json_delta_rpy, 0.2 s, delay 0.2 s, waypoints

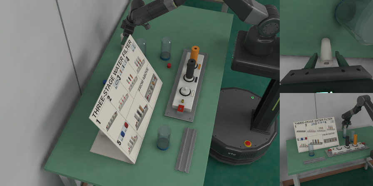R 775 135 83, 36 6 -93, -18 98 0, 60. Base. Camera 304 1333 1248, 19 -58 -79, -96 -29 -1

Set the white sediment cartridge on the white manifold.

{"arm": {"position": {"x": -0.1, "y": 0.0, "z": 0.0}}, "base": {"forward": -0.2, "left": 0.3, "turn_left": 0.0}}
